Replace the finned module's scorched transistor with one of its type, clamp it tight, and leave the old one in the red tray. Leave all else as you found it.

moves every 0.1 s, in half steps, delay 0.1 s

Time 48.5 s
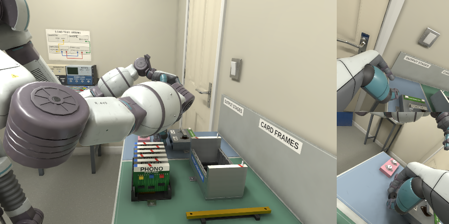C517 R498595454500600500470500595018t522538653i533573654m509578654e450533337 L511553519532557424408500461015t521467653i523417655m508446593e374577516

Rt500499500i500501500m500500499
Rm500501500
Ri500501500
Rt500499500i500501500m500501500
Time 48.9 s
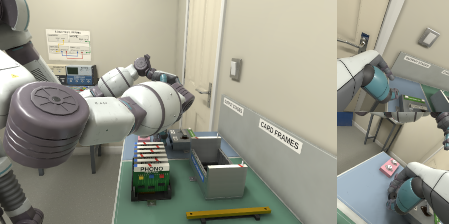C517 R498595454500600500470500595021t522536653i534574654m509579654e450533337 L511553519532557424408500461015t521467653i523417655m508446593e374577516

Rt500498500i500503500m500502500
Rt500494500i500508500m500506500
Rt500493500i500510500m500507500
Rt500496500i500508500m500504500
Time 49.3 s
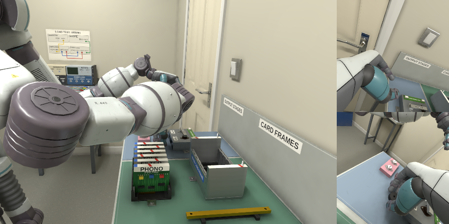C517 R498595454500600500470500595032t521531653i534582654m509585654e450533337 L511553519532557424408500461015t521467653i523417655m508446593e374577516

Rt500499500
hold
L500500498
R500482500 L505506482502504500500
R500460500 L510514462504510500500
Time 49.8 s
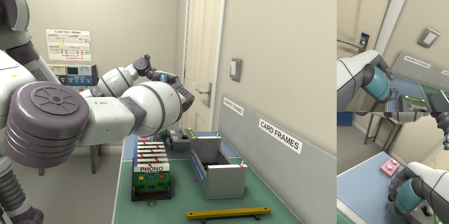C517 R498595454500600500470500595036t521529653i534586654m509586654e450533337 L511553518532557424408500461015t521467653i523417655m508446593e374577516

R502428500 L517522435506514502500
R502408500 L520530415508518502500
R504400494500510500500 L524534401510520502500
R507408488500520500500e511458468 L525536399510520502500
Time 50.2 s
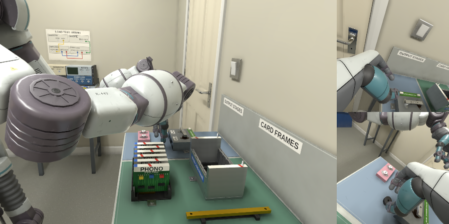C517 R498579455500600500470500595036t521529653i534586654m509586654e453526334 L514558504523561424404500471015t521467653i523417655m508446593e378577512

R507436482500530500500 L525538399510520502500
R509460482500536500500 L522540401508520502500
R507482480500538502500 L520550411506514500500e518506461
R509486480500538502500 L518558421504508500500
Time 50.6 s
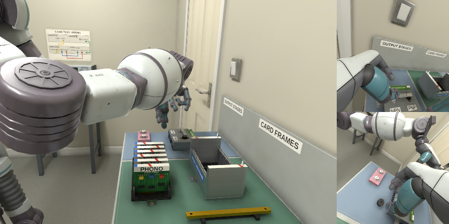C517 R500567451500600500495500600036t521529653i534586654m509586654e452522326 L519567482511566426401500486015t521467653i523417655m508446593e382577506

R509484480500538500500 L513552441e497510478
R509484480500538498500 L508538462e492502510
R509484482500538498500 L503522482e491498520
R509482482500538500500
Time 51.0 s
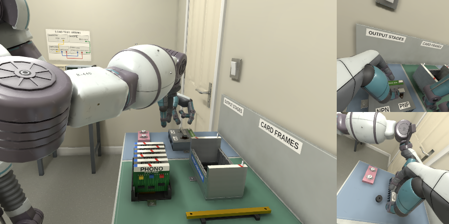C517 R501564447500600500518500598036t521529653i534586654m509586654e450521320 L521576473510567427401500487015t521467653i523417655m508446593e382578505

R509484480500538500500
R509486480500538500500
R511486480500538500500
R509484482500536500500
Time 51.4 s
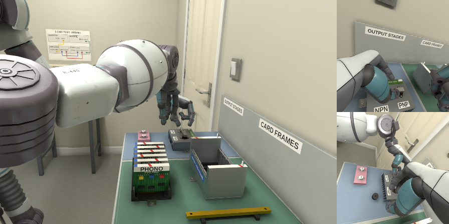C517 R503561443499600500544500590036t521529653i534586654m509586654e448521316 L521576473510567426401500487015t521467653i523417655m508446593e381578506

R507488486500528500500
R504492490498520498500
R504496494498512498500
hold
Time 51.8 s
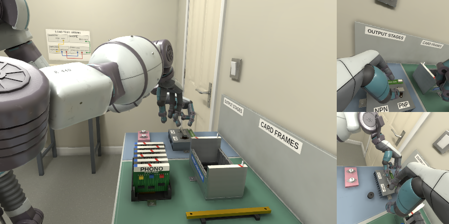C517 R505559441500600500561500580036t521529653i534586654m509586654e447521314 L521576473510567426401500487015t521467653i523417655m508446593e381578506

hold
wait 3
R498502498
hold
hold
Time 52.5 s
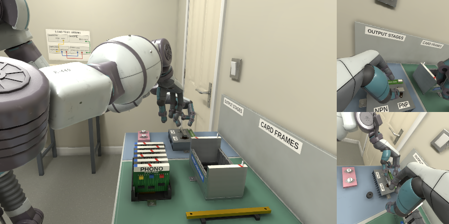C517 R505559440500600500561500579036t521529653i534586654m509586654e447521314 L521576473510567426401500487015t521467653i523417655m508446593e381578506

hold
Ri500502501
Rt500493501i499511502m499493496
Rt500478502i496525502m498475477
Rt500465500i492534499m499472458
